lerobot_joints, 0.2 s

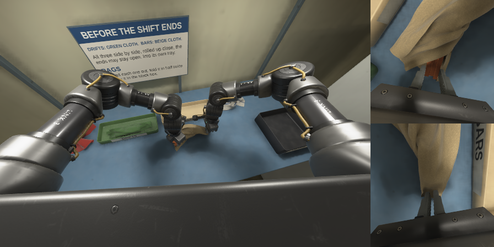R joints 81 19 -114 95 -64 -11 64, 482 -156 16, 0 0 -100, 98 19 1, 8. L joints 79 3 -112 98 -69 -14 137, 414 34 20, 0 0 -100, -74 -68 0, 33. Torso joints 838. Base. Head -3 57. Camera 119 -4 671, 54 -3 -84, -5 -100 0
{"right_j1.pos": 81.2, "right_j2.pos": 19.5, "right_j3.pos": -113.7, "right_j4.pos": 95.2, "right_j5.pos": -63.9, "right_j6.pos": -10.8, "right_j7.pos": 63.9, "right_grip.pos": 7, "left_j1.pos": 79.2, "left_j2.pos": 2.6, "left_j3.pos": -112.0, "left_j4.pos": 97.8, "left_j5.pos": -69.1, "left_j6.pos": -13.6, "left_j7.pos": 137.4, "left_grip.pos": 30, "t1.pos": 838.1, "forward.pos": 0.0, "left.pos": 0.0, "turn_left.pos": 0.0, "pan.pos": -2.9, "tilt.pos": 57.4}

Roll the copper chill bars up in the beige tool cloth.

{"right_j1.pos": 81.2, "right_j2.pos": 19.4, "right_j3.pos": -113.8, "right_j4.pos": 95.0, "right_j5.pos": -64.0, "right_j6.pos": -10.6, "right_j7.pos": 63.8, "right_grip.pos": 8, "left_j1.pos": 80.0, "left_j2.pos": 3.2, "left_j3.pos": -113.0, "left_j4.pos": 99.8, "left_j5.pos": -68.4, "left_j6.pos": -13.7, "left_j7.pos": 138.7, "left_grip.pos": 16, "t1.pos": 836.4, "forward.pos": 0.1, "left.pos": 0.0, "turn_left.pos": 0.0, "pan.pos": -3.0, "tilt.pos": 57.4}
